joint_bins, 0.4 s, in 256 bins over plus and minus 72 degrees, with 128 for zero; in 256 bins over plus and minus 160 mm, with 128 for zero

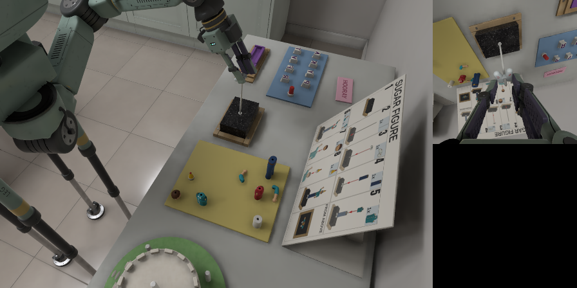R joints -111 108 68 104 67 75 -167, 604 359 214, 51 0 -86, 20 97 12, 28. Torso joints 613. Base. Camera 806 -278 758, -25 56 -79, 92 39 -2

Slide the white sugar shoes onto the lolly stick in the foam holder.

125 121 139 138 138 117 126 0 128 128 128 128
